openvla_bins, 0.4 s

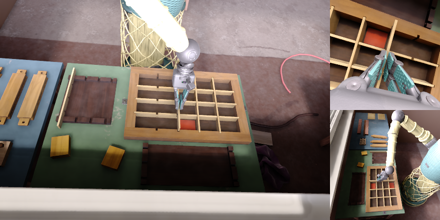R 60 -30 918, -10 79 60, -99 -6 -9, 6. Camera 836, 10 -50 -86

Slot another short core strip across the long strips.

127 132 134 130 129 128 1
